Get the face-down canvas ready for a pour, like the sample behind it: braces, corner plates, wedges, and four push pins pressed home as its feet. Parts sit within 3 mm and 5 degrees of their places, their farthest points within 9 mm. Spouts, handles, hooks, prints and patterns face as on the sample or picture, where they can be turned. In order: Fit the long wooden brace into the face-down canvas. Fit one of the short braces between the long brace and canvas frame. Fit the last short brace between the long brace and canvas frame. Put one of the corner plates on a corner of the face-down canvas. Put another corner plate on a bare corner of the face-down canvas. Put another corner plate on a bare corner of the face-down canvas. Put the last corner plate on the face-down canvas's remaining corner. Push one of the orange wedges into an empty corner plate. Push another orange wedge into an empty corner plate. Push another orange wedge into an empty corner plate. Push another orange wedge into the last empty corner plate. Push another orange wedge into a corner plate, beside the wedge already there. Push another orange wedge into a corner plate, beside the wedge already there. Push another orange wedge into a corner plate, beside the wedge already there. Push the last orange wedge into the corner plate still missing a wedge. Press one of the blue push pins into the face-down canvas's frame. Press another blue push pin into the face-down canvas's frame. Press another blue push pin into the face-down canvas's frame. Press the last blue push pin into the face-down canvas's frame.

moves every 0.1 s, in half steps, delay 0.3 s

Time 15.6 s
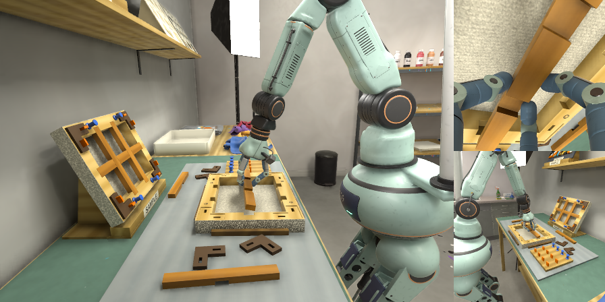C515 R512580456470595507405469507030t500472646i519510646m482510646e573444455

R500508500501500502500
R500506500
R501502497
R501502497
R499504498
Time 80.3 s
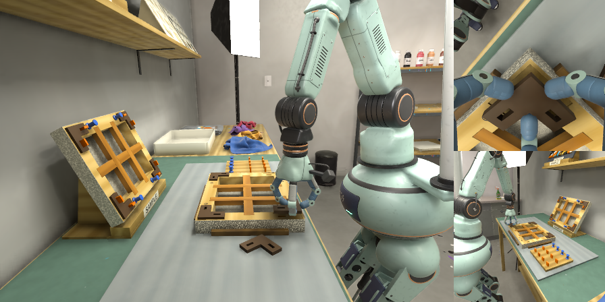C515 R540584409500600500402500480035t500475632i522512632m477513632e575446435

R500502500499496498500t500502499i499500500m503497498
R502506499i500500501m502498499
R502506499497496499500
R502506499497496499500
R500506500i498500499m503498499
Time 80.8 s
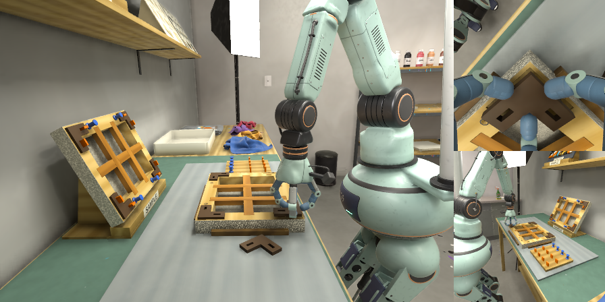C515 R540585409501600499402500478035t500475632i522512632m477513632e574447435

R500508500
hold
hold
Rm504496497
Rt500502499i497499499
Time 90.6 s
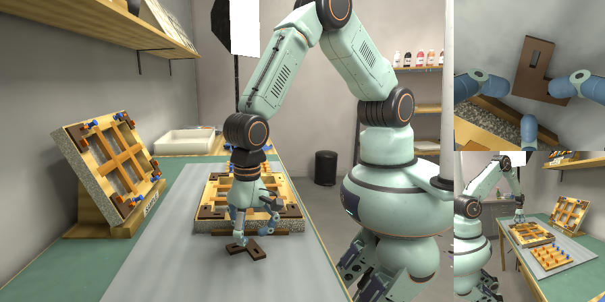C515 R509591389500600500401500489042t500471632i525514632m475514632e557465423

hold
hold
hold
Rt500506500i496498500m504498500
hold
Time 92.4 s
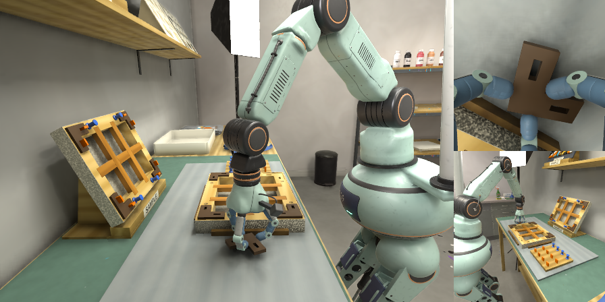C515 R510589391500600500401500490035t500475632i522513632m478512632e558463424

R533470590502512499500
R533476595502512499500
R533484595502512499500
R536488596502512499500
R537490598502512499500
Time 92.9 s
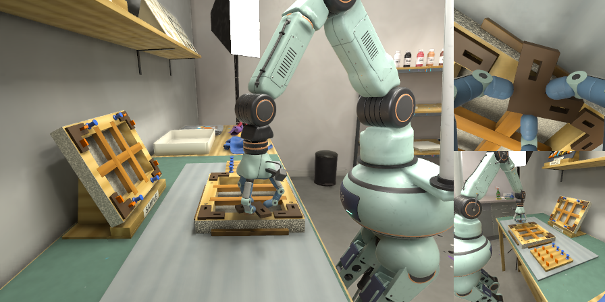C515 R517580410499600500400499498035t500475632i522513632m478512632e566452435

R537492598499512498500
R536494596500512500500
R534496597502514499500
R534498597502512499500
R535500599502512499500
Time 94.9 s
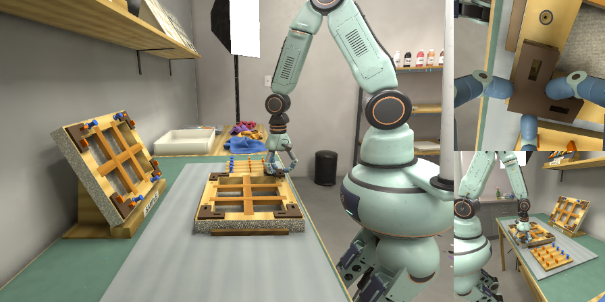C515 R545585486500600500405500531035t500475633i522513632m478512632e577444469

R500508500
R500508500
R500506500
R500504500i495495497m503498499
hold
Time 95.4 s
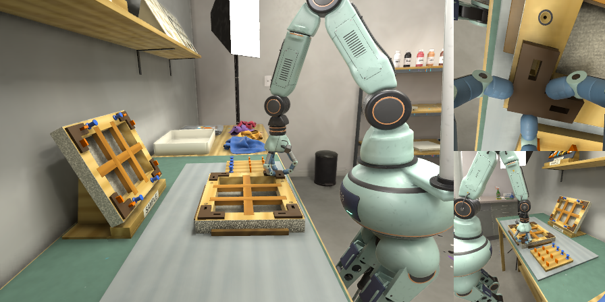C515 R544587486501600499405501532035t500475633i522513632m478512632e575445471

hold
Rt500502499i498498499m502499500
Rt500501500i499500500m501500500
Rt500498500i502501500m498501500
Rt500495500i504502500m496502500
Rt500494500i505503500m495503500
Rt500495500i505503501m494503501
Rt500496500i505503501m495503501
Rt500499500m496503502
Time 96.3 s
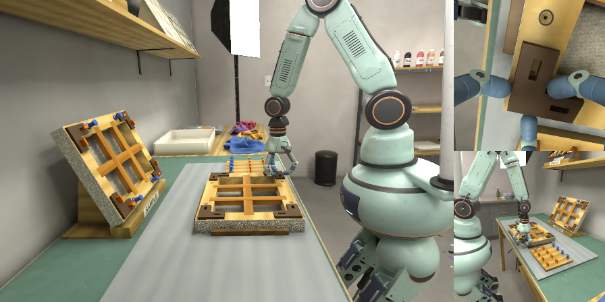C515 R544587486500600499405501532041t500471632i524514632m476513632e575445471

Rm499501501
Rt500501500m501500500
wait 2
R498492501i502501502m501499500
R498482501
R500470500i499500500
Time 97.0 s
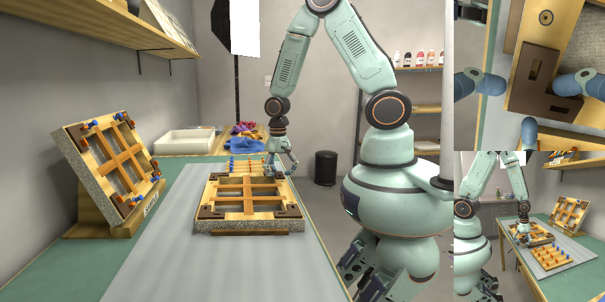C515 R544587486500600499405501532050t500468633i528516632m471517633e575445471

R502464499503500501500i498499499
R500470500
R500478500
R500488500
R500496500
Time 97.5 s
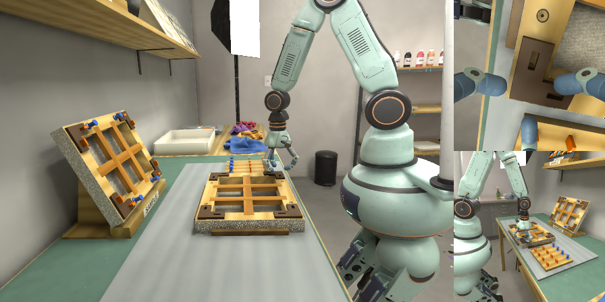C515 R544580486500600500405500532049t500468632i529517633m472516633e582441468

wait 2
Rt500498502i501501502m498501502
Rt500488510i510506510m489506510
Rt500474515i526515515m474515515
Rt500463511i534519511m466520511
Rt500468504i530517503m470517503
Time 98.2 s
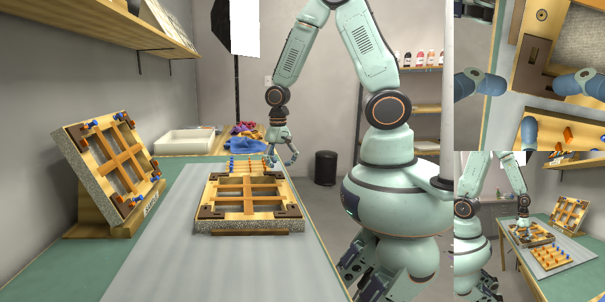C515 R544578486500600500405500532050t500467633i529517633m472516633e583440467

Rt500477499i518510499m482511499
hold
hold
hold
hold
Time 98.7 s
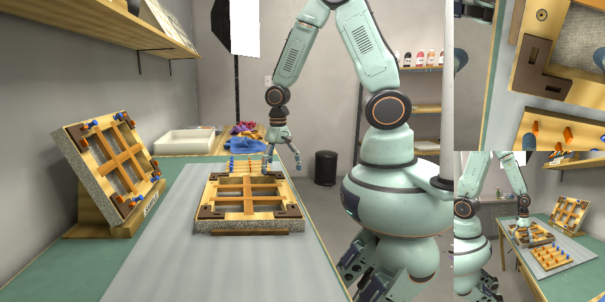C515 R544578486500600500405500532140t500423648i568539647m432539647e583440467

R500498500t500513500i490494500m510494500
R500494500
R500492500t500510499i491495499m509495499
R499492503500502500500t500506499i491495499m508495499
R498492505500506500500t500505500i490495500m509494500
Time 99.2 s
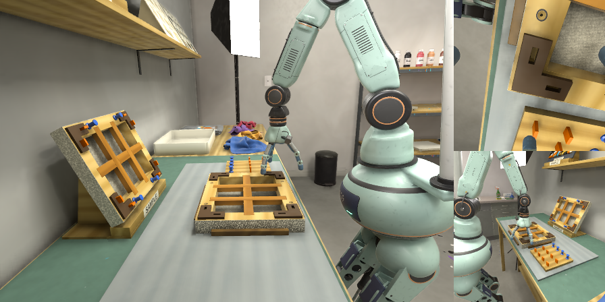C515 R544578486500600500405500532133t500426647i565537647m435538648e584440467

R497492508500512500500t500505500i490494500m510494500
R496492511500516500500t500506500i490494500m510494500
R496494511500518500500t500507500i490494500m510494500
R496496511500520500500t500508500i490494500m510494500
R497498512500520500500t500508500i490494500m510494500
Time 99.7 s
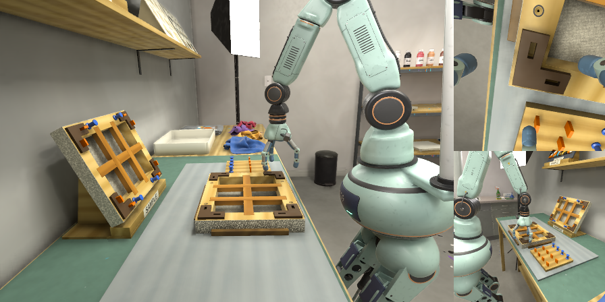C515 R544576487500600500407500536107t500436647i551530647m448530647e585439467

R495498513500518500500t500509500i490494500m510494500
R495498513500520500500t500509500i490494500m511494500
R495498513502520499500t500511500i489494500m511494500
R497500512502518499500t500512500i489494500m511494500
R497500512500518500500t500512500i489494500m511494500
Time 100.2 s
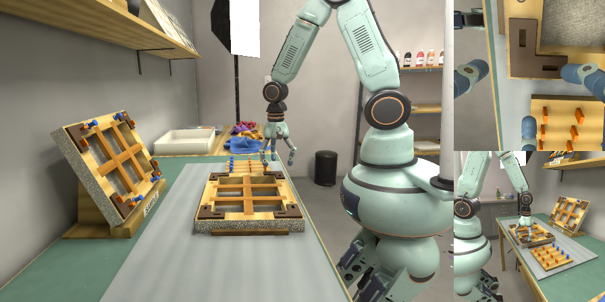C515 R543575491500600500416500554072t500450646i535520647m465520647e585440468

R495500513500520500500t500512500i490494500m511494500
R495500513500520500500t500512500i495497500m505497500
R496500511500518500500t500512500i496498500m504498500
R496500511500520500500t500504500i498499499m503499499
R497500512500520500500t500508496i486492493m514492493
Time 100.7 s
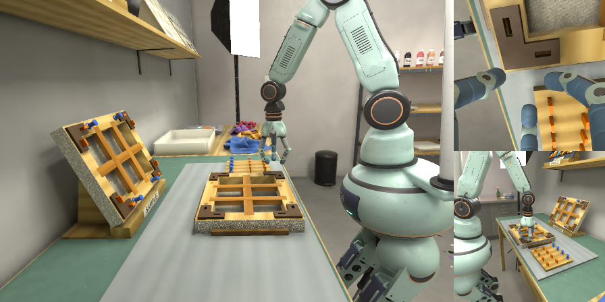C515 R542574494500600500427500569035t500469647i519511647m481511647e584440469

R495500513500518500500t500505500i499499500m501499500
R495500513500518500500t500508497i492495496m508495496
R497502512500520500500t500515494i484491490m516490490
R497502512500520500500t500499501i505503502m495503502
R495502513500518500500t500494504
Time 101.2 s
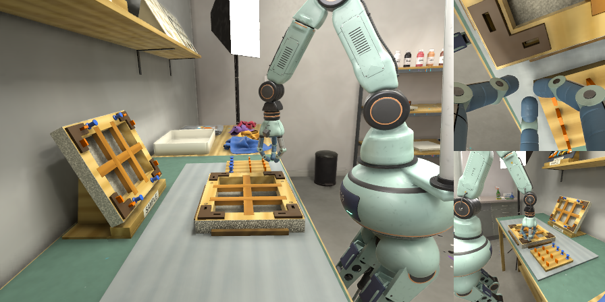C515 R541574497500600500440500580014t500480645i511506644m489506644e583441471

R495502513502518499500
R496502511502520499500
R496500511501520502500
R497502512501520502500
R495502513500518500500
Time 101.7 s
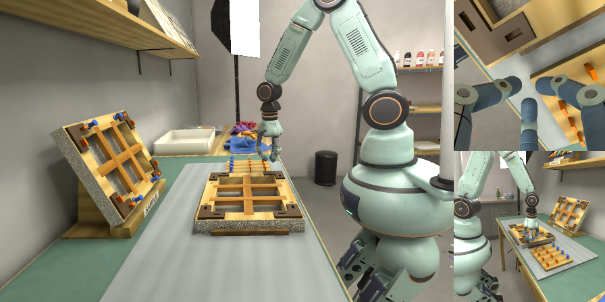C515 R539575501500600500455500589019t500482646i515509646m485508646e581442472

R495502513500518500500
R495504513500520500500
R497504512500520500500
R497504512500520500500
R496504511500518500500
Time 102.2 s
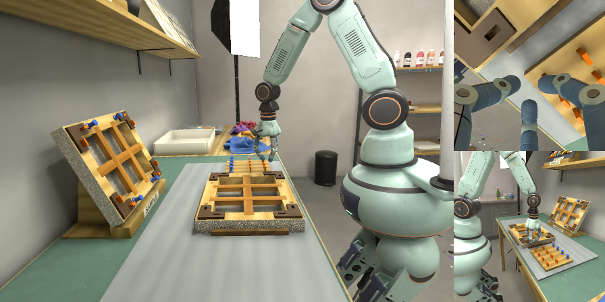C515 R538575504500600500472500596022t500481647i516509646m484509646e580443474

R494504511500518500500
R495506513500520500500
R497508512500520500500
R496508511500516500500
R498510510500514500500
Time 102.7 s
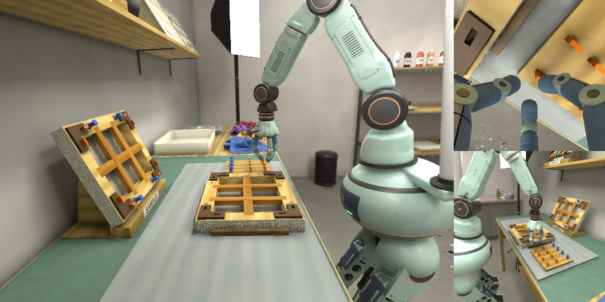C515 R537577507500600500491500600022t500481647i516509646m484509646e578444476

R498512505
R499510503500504500500
R500508500
R500506500
R500504500
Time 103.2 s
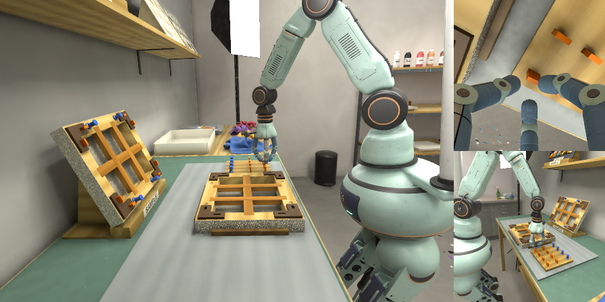C515 R536579510500600500505500600022t500481647i516509646m484509646e576446479

hold
hold
hold
R500512500
R501524502
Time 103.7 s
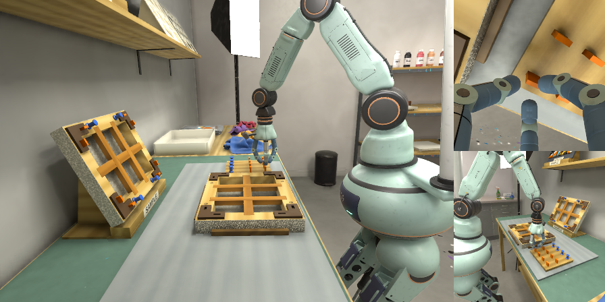C515 R536581510500600500505500600022t500481647i516509646m484509646e575447480

R501530502500498500500
R501528502
R500518500
hold
hold
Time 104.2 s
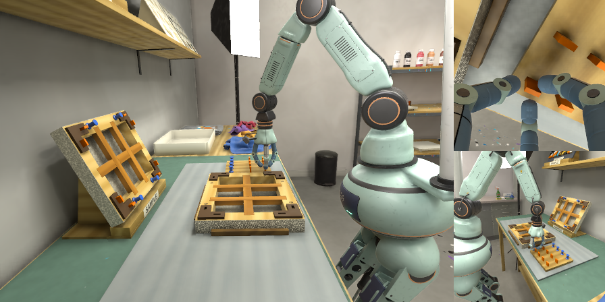C515 R537586511500600500505500600022t500481647i516509646m484509646e573449481

hold
Rt500507500i492495500m508496500
hold
hold
Rm503498500
Ri497499500m502498500
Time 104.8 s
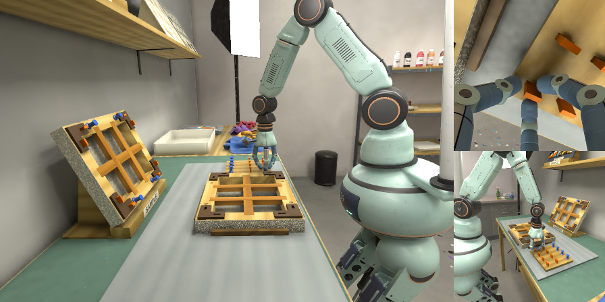C515 R536587511500600500505500600011t500486647i512506647m489507647e571450482

Rt500502500i496499500m504497499
Ri495499499m505497498
Rt500503499i494499498m506497497
Ri494499497m506497497
Rt500503498i494498496m507496496
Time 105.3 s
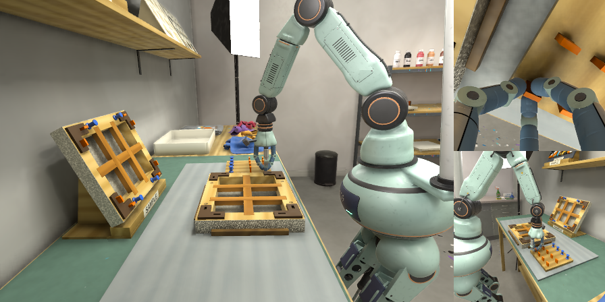C515 R536587511500600500505500600007t500488647i509505648m490505647e571450482

hold
hold
R500484500
R501466497
R504454485
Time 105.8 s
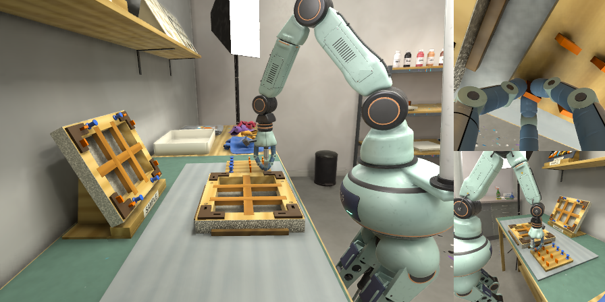C515 R536587511500600500505500600006t500488647i509505647m491505647e571450482

R509448467
R514452440
R520464416
R523476403
R524486405500502500500
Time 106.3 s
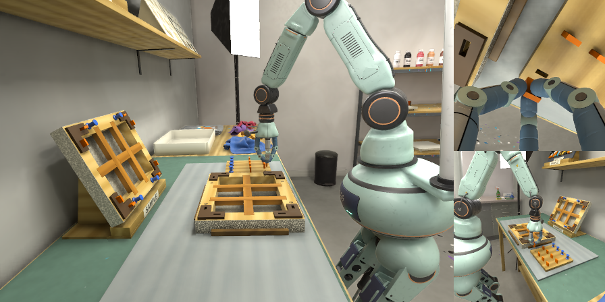C515 R538577506500600500505500600006t500488646i509505647m491505647e578445477

R520496416
R516506431
R510516456
R505520478
R501514493
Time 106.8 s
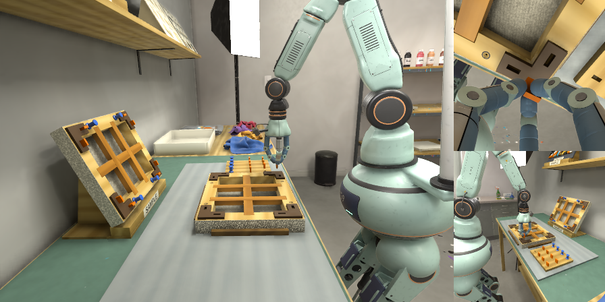C515 R544572481499600501505499600006t500488646i509505647m491504647e589438464

hold
hold
hold
R499504503501498497500
R499508503500496496500
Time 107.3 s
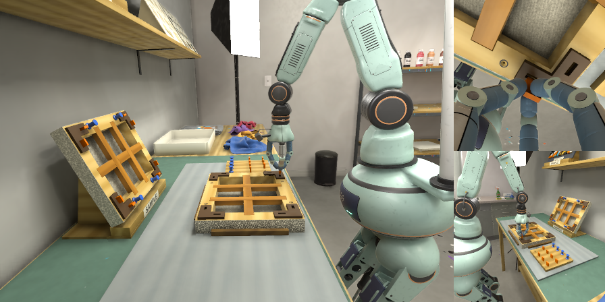C515 R545575477500600500505500600006t500488646i509505647m491504647e587438463

R498512501
R500512500
R500512500
R500510500
R500510500
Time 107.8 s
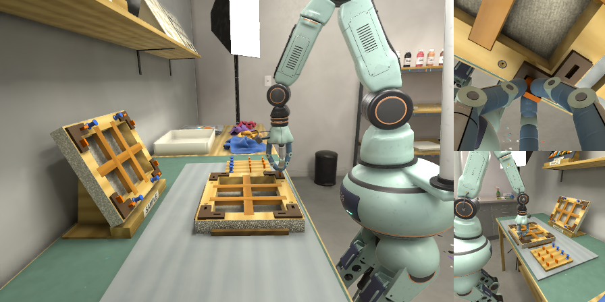C515 R545577477502600500504500600006t500488646i509505647m491504647e585439463

R500510500
hold
hold
Rt500500501i500500501m500501500
R500500500t500500501i499500500m500501500
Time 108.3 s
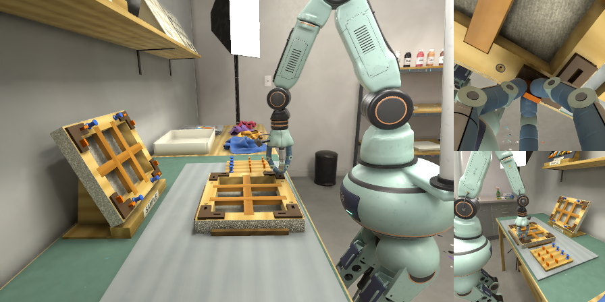C515 R545580477501600500504500600005t500488646i509505646m491504647e582440464

R500490500t500499500i501500500m499500500
R501480502t500497499i502501499m498501500
R501474502501500502500
R500476500t500499500
R502486499499500503500i501502500m498502500
R500496500m499502500
hold
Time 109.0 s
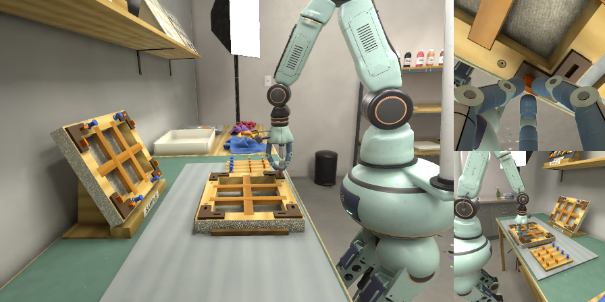C515 R545575477501600500504500600011t500485646i511505646m488505647e587438463

hold
Rt500506500i497498501m505497500
R499502503
R500502504t500506500i496497500m505497500
R500504504t500506499i495497499m506497499
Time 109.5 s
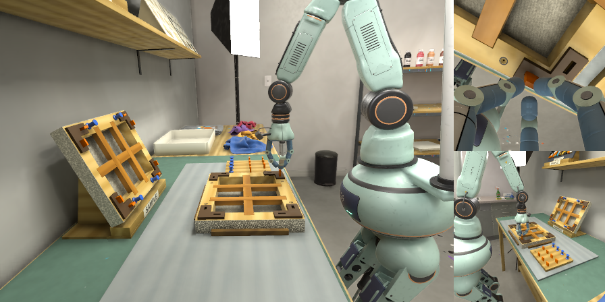C515 R545574477500600500504500600013t500486647i512507646m487507647e588438462

R500504504i495497499
R500504504t500502499i497498499m504498498
R499510503t500505498i495497497m506496496
R500518500i495497497
R500524500t500506497i493496496m508495496
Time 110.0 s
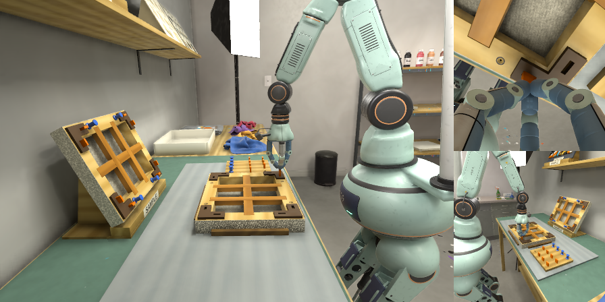C515 R545575478500600500504500600000t500493647i507504647m493504648e587438463

R501530502t500510495i488493493m512492493
R501534502t500511494i485491491m515490491
R500534500
R501534502
R500532504
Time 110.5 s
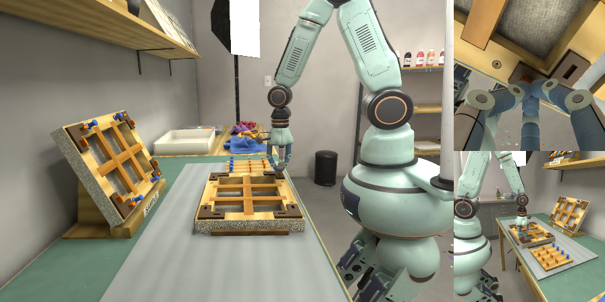C515 R545579478500600500504500600000t500495646i507505647m495504646e584440464

R499532503
hold
R500522500
R500510500
R500490500
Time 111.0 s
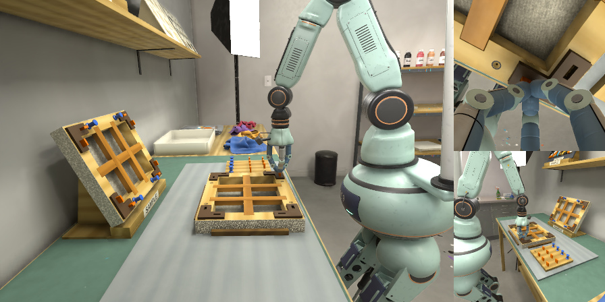C515 R545579479499600500504500600000t500495645i507504647m495504646e583440465

R500470500
R500462500i486492490m514491490
R500470500
R500484500
Ri486492491
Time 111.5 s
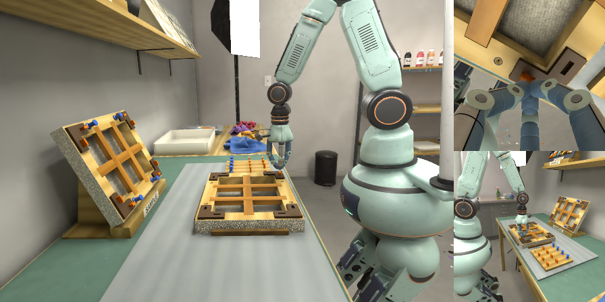C515 R545574479500600500504500600000t500494647i506504647m495504647e587439463

hold
hold
R494494507t500509495i488493492m512492492
R485488520t500500497i497499496m502498496
R472490539t500490499i507505499m492505499
R459496559t500487500i510507500m488507500
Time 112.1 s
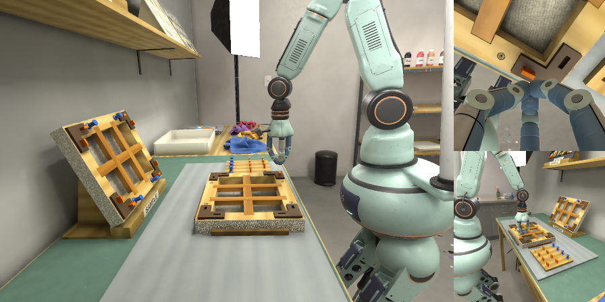C515 R545571479500600500504500600000t500494647i506504647m495504647e591437462

R451506569500502500500
R445514576t500495501m494503501
R444520579i502501501
R447526575
R452536568502502499500t500501500i500499500
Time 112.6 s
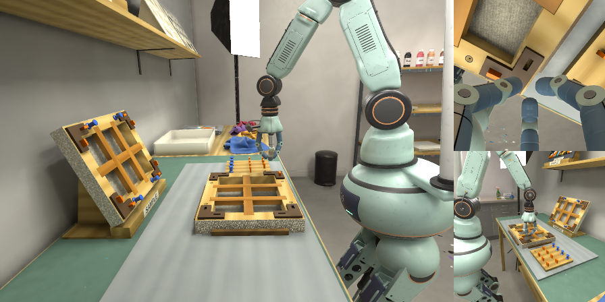C515 R536570491500600500504500600020t500482646i515509646m485509646e585440467

R461542553
R477546531
R492546511
R499538503
R502528499501500502500
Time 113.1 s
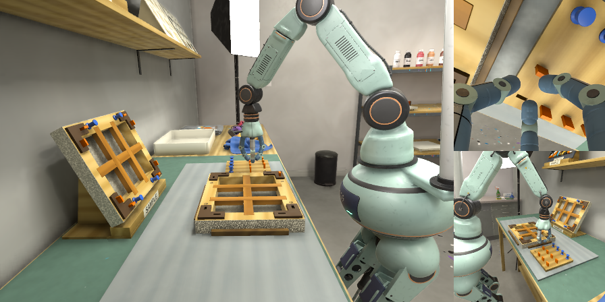C515 R522578510501600499506500600023t500481646i517510647m483510646e570450479

R502516499
hold
hold
Rt500507500i492495500m508495500
hold
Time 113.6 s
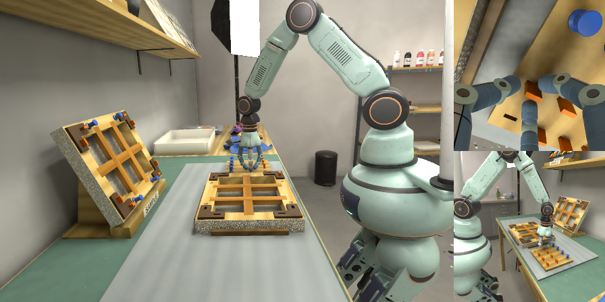C515 R521587511500600500506500600023t500481646i517509647m483510646e565455483

hold
hold
Ri498499500m502499500
Rt500501500i496499499m504498500
Rt500502500i495499498m505497499
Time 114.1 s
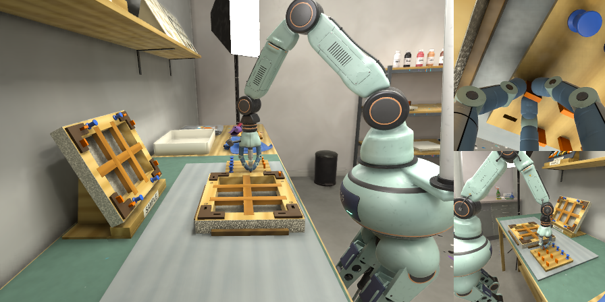C515 R521587511500600500506500600008t500488647i510505647m490506647e565455483

Ri494499498m506497498
Rt500502500i494499497m507497497
Rt500502499i493499496m507497496
hold
hold
R500484500
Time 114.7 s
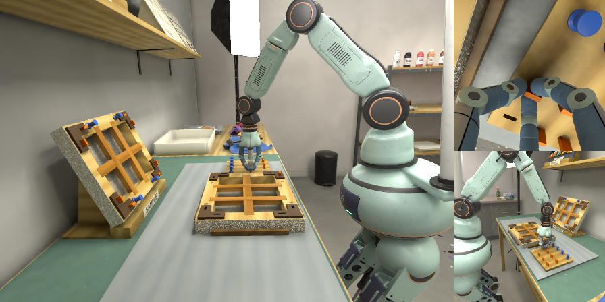C515 R521587511500600500506500600006t500488647i509505647m491505648e565455483

R497466499
R486454489
R471450476
R451456457
R433466441
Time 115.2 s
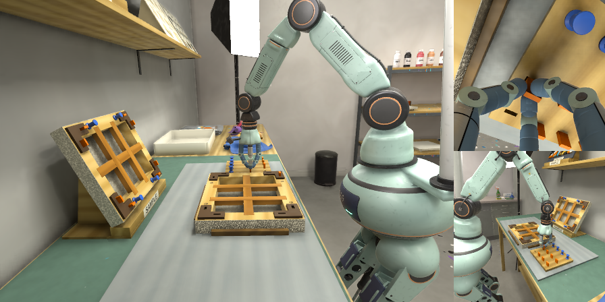C515 R521582511500600500506500600006t500488647i509505646m491505647e568452480

R422476432
R422484432
R420490432
R423496434
R431504442
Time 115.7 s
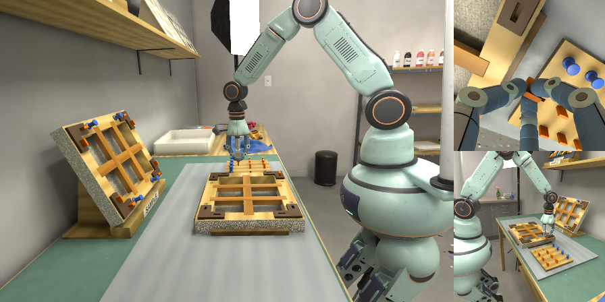C515 R504572497500600500506500600006t500488647i509505646m491505647e564453472

R444512451
R463518469
R482520486
R494514496
hold
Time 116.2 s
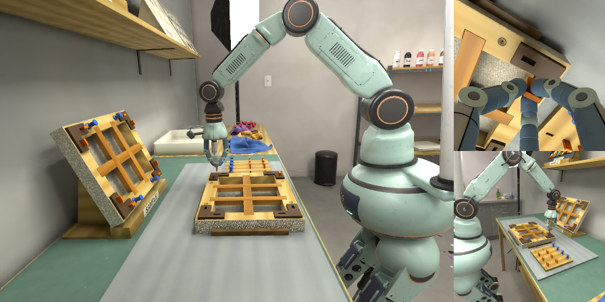C515 R486573481500600500506500600006t500488647i509505646m491505647e554460467

hold
hold
R501504502496498497500
R501506502493496494500
R501510502493496494500
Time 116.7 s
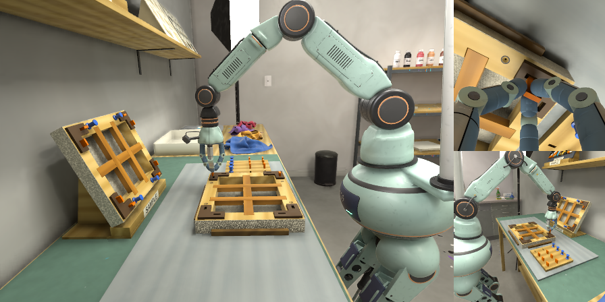C515 R485575480500600500506500600006t500488647i509505646m491505647e553461467

R501512502
R500512500
R500510500
R500510500
R500510500
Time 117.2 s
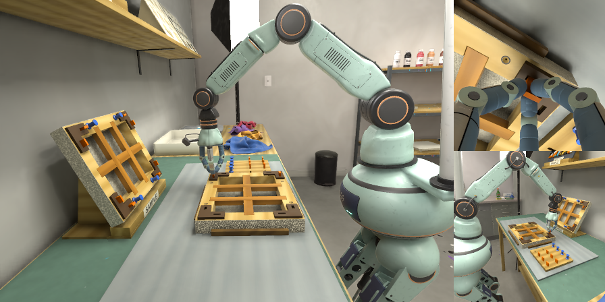C515 R485578480503600496503504600006t500488647i509505646m491505647e551463468

R500506500
hold
hold
R500502500502500499500t500500499i500500501m500501500
R500500500t500501500i499500500m501500500
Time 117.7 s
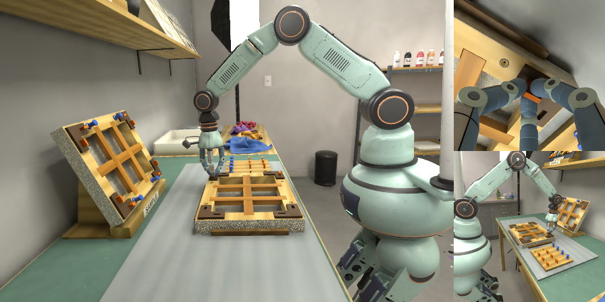C515 R485579480503600496503504600005t500488647i509505646m491504647e550464468

R500490500503500501500t500498500i502501500m498501500
R500480500504500505500t500496500i502502499m498501499
R500474500504500505500t500497500m498501499
R502476499504500505500i501501500m498502500
R500486500
